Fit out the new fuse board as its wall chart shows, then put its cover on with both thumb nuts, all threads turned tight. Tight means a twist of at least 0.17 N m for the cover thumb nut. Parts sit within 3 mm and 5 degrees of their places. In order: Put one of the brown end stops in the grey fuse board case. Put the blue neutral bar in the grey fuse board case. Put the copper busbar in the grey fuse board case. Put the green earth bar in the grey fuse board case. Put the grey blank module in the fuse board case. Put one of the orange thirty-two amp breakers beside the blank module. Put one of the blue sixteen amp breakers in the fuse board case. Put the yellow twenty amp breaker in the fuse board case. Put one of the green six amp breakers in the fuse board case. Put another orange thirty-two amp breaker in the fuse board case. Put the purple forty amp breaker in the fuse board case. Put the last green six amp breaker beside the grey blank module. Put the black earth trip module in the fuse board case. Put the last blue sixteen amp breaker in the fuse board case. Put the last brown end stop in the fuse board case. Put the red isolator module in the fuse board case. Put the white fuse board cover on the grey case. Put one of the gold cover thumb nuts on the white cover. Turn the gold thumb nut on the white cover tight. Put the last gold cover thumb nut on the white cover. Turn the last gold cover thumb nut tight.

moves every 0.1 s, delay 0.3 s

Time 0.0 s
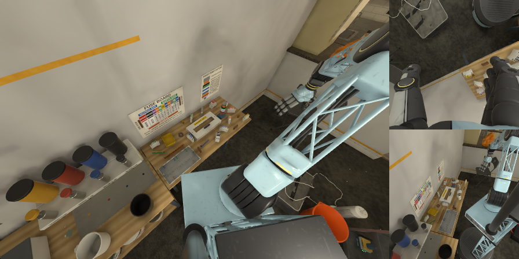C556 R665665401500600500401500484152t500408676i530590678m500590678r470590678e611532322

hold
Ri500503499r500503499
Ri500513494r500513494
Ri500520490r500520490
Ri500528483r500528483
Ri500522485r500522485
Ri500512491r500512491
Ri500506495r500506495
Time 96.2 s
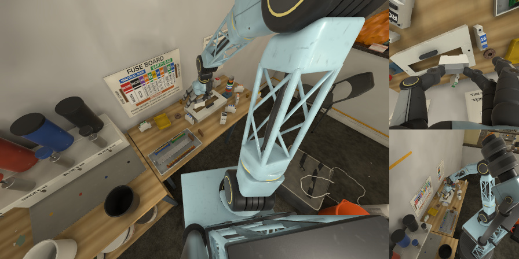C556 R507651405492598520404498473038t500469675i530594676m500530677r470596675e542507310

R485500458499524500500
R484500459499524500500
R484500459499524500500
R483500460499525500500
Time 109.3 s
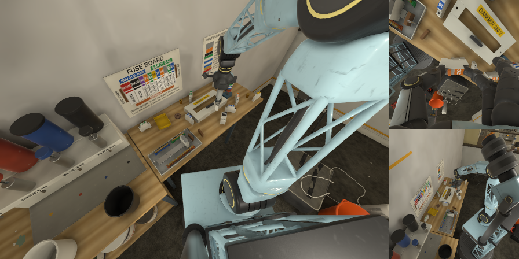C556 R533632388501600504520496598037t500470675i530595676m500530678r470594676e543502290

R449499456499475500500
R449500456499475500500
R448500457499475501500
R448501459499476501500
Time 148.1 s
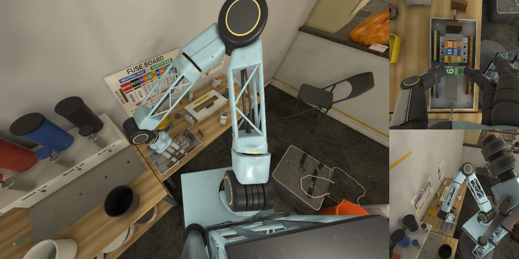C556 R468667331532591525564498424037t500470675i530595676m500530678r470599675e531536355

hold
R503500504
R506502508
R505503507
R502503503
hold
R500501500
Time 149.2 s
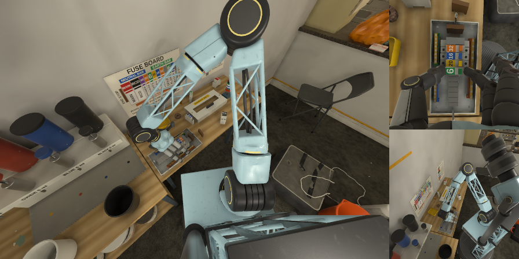C556 R470668334532591525564498424037t500470675i530595676m500530678r470599675e532537356

R502506499
R502510500
R502513501
R503513501
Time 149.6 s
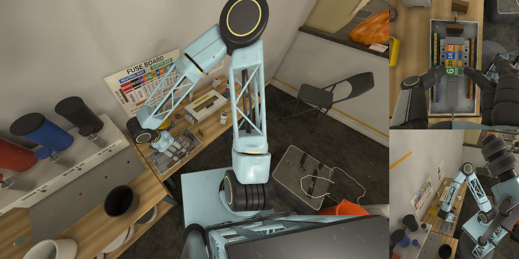C556 R470669333532591525564498424037t500470675i530595676m500530678r470599675e532537356

R503512501
R503512501499500500500
hold
hold
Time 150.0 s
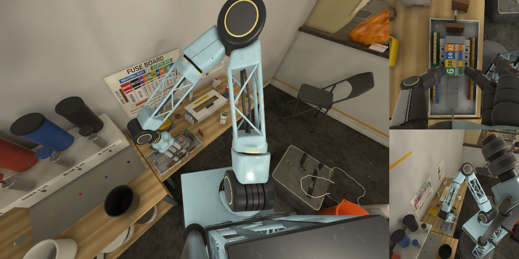C556 R470670334532591525564499424037t500470675i530595676m500530677r470599675e531538356

R502506501500500500500
R501502500501499501500
R500499500
R500498500
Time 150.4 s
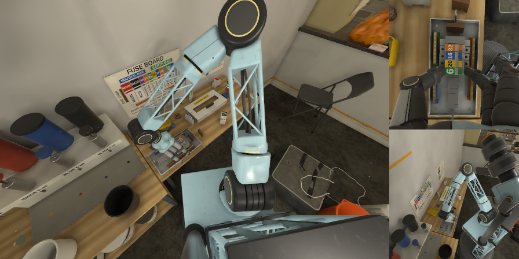C556 R470670334531591526565499424037t500470674i530595676m500530677r470599675e531537356

R500497501e501500501
hold
hold
R499497500
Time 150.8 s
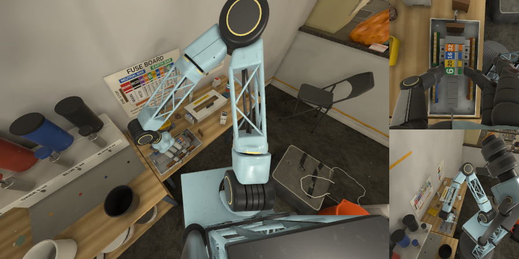C556 R470670333531592526565500424037t500469675i530595676m500530677r470599675e532536355

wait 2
Rt500520493m500468488
R500498500501499501500t500500499m500499500
Rt500499500m500500501
R500498500501500500500m500499500
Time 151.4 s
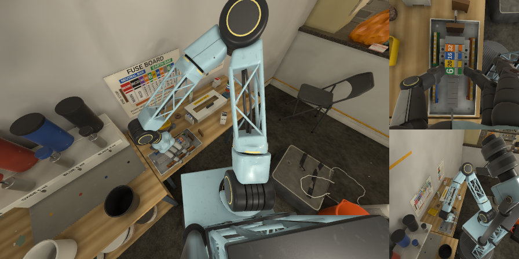C556 R470670333531592526565500424037t500469675i530595676m500530677r470599675e532537356

Rt500500499m500499500
R500498500t500499500m500500499
R500491500t500496500i500502499m500504499r500502499
R500482501t500490500i500515492m500508499r500513492
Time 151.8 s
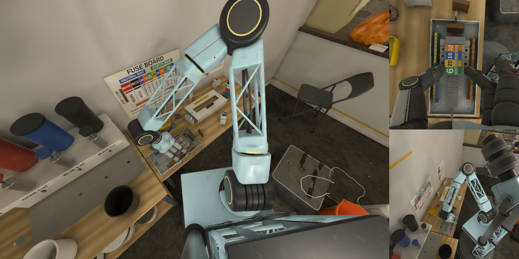C556 R470670333531591527565500424042t500467675i530595676m500532678r470599675e532537355

R501466502500502501500t500488501i500517491m500511500r500515491e523483484
R505454504500504500500t500491501i500516490r500514491e532478478
R512449510500511500500i500515489m500504501r500511492e539478475
R517452517499517500500i500513490r500510491
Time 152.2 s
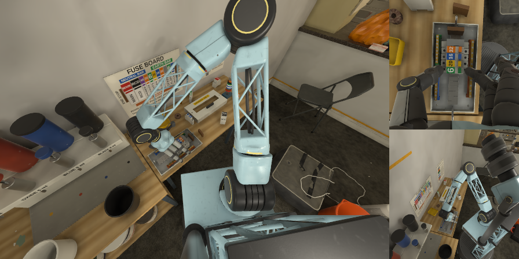C556 R470664333530591527565501424053t500461675i530603672m500538678r470606671e534534353

R525462526499525501500r500506495
R532474533499533501500i500505496r500505496
R538485538499539501500r500505496
R540494541499541501500r500504496
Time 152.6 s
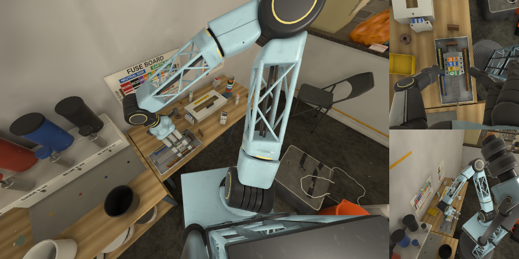C556 R475644338533592521551501414066t500455676i530621660m500544678r470619662e550525344

R542498541500541501500e532499491
R542500541500541501500
R542500541501541502500
R542500541501540502500
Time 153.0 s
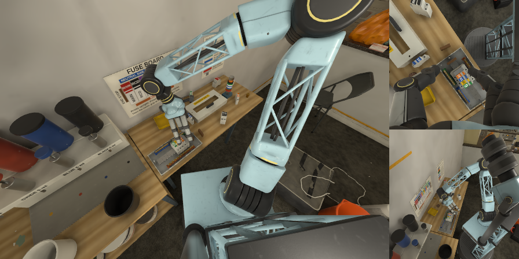C556 R490639354536593499498500400066t500455676i530624657m500544678r470623658e565522337

R543500540501540501500
R543500540501540501500e523503491
R543500540502541501500e522503491
R543500540502541501500e520502492
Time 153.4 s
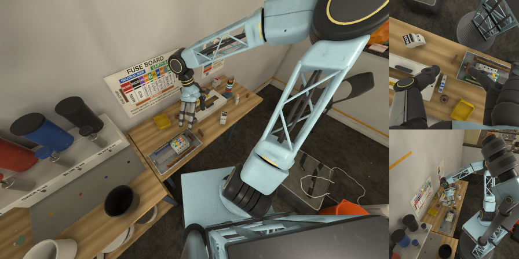C556 R508639370527594480443499418066t500455676i530624657m500544678r470624657e578522333

R543500540503540501500e517502493
R542500539503540500500e516503493
R543500538502540500500
R543500538502540500500
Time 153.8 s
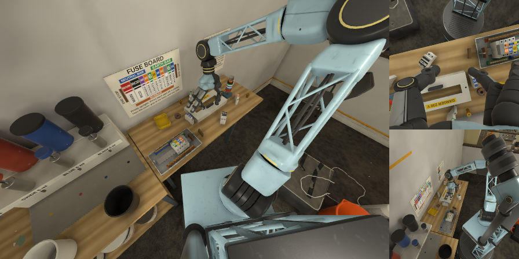C556 R525639387510595470406498465066t500455676i530624657m500543678r470624657e587524330

R543501538503540500500
R542500538503541499500
R541500538502541499500e509503498
R541500538502540498500e508503499
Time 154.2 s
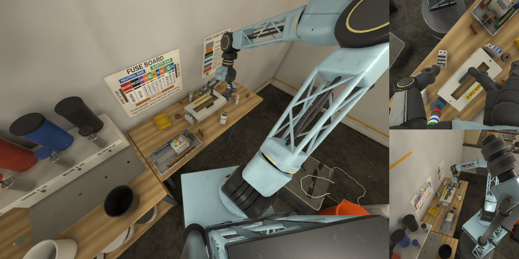C557 R542639403492596472403498523066t500455676i530624657m500543678r470624657e593525327

R542501537502540498500e506503500
R541500537503540498500e503502501
R540503538502541498500e502504504
R540508537502540498500e501506508
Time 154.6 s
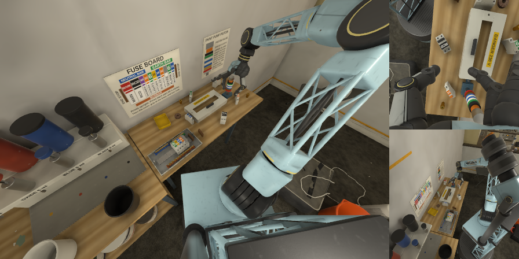C557 R559639419480597483432499573066t500455676i530624657m500543678r470624657e597527327

R536519534501537497500e501509513
R530531529501531497500
R521541521501522498500
R512546512501513499500
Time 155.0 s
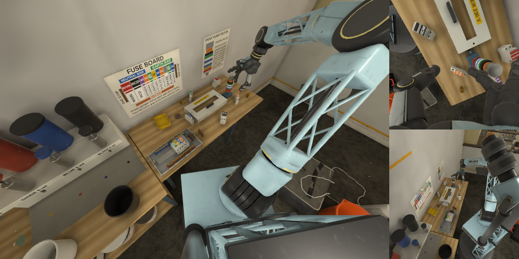C557 R576641435477597498484498599066t500455676i530624657m500544678r470624657e598529329

R504540504501505499500
R499529501501501499500
R497516500
R499508499
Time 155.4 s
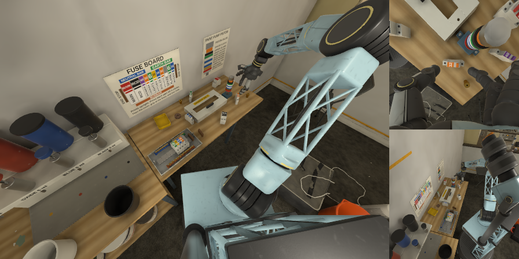C556 R585657443479598504513499599066t500455676i530624657m500544678r470624657e600535337

hold
R500501500
hold
hold
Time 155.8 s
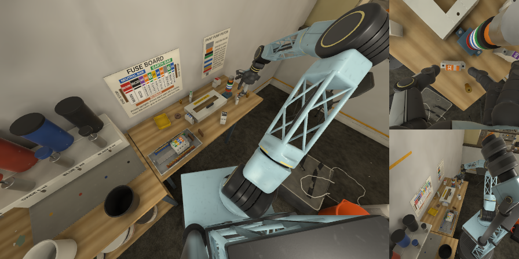C556 R584663443480598505513498599066t500455676i530624657m500544678r470624657e601538340

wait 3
R499500499
hold
R499500500
hold
hold
R500507500t500502500m500498500
